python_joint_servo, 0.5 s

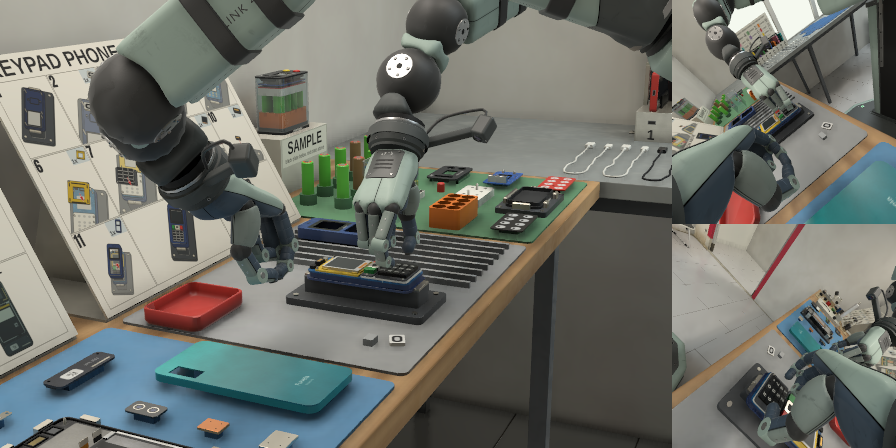R joints 105 17 68 101 33 -17 -87, 416 61 49, -8 -1 -100, 0 100 -1, 23, tips 14 15 90, 13 64 92, 5 37 62, -8 34 55. L joints 119 15 -13 74 -67 -53 -52, 475 213 67, -28 0 -96, 1 100 0, 0, tips 15 -33 90, 17 -42 91, 5 -36 58, -8 -35 51. Torso joints 618. Base. Camera 62 909 354, 43 -86 -28, -90 -44 -2
right.servo_j([1.833, 0.304, 1.178, 1.754, 0.572, -0.299, -1.523])
right.gripper.move(0.023)
right.move_thumb(0.014, 0.015, 0.090)
right.move_index(0.013, 0.064, 0.092)
right.move_middle(0.005, 0.037, 0.062)
right.move_ring(-0.008, 0.034, 0.055)
left.servo_j([2.070, 0.258, -0.233, 1.283, -1.177, -0.927, -0.914])
left.gripper.move(0.000)
left.move_thumb(0.015, -0.033, 0.090)
left.move_index(0.017, -0.042, 0.091)
left.move_middle(0.005, -0.036, 0.058)
left.move_ring(-0.008, -0.035, 0.051)
torso.move(0.618)
base.move(0.000, 0.000, 0.000)

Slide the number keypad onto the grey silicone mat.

right.servo_j([1.814, 0.291, 1.161, 1.739, 0.563, -0.291, -1.533])
right.gripper.move(0.022)
right.move_thumb(0.014, 0.016, 0.090)
right.move_index(0.014, 0.062, 0.091)
right.move_middle(0.005, 0.036, 0.062)
right.move_ring(-0.009, 0.034, 0.055)
left.move_thumb(0.015, -0.034, 0.089)
left.move_index(0.016, -0.041, 0.090)
